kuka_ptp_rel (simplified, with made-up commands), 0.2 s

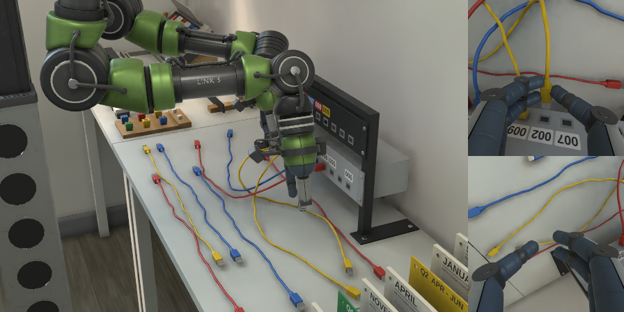R joints 13 -19 110 -23 -88 -84, 356 -289 951, 17 25 -95, 26 92 29, 18, tips 0 -18 146, 12 17 147, -12 17 147. L joints -31 6 76 -30 -92 -59, 459 44 897, 10 -16 -98, 7 99 -15, 7, tips 0 13 144, 12 -10 146, -12 -12 146. Torso joints 840. Base. Camera -118 -1195 1527, 32 84 -43, 93 -37 -3

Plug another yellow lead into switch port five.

R: PTP_REL {A1 0.02, A2 -0.11, A3 0.12, A4 0.01, A5 0.03, A6 -0.01}
R: GRIP(18.0)
L: PTP_REL {A1 0.02, A2 0.01, A3 0.09, A4 -0.02, A5 -0.04, A6 -0.05}
L: GRIP(0.0)
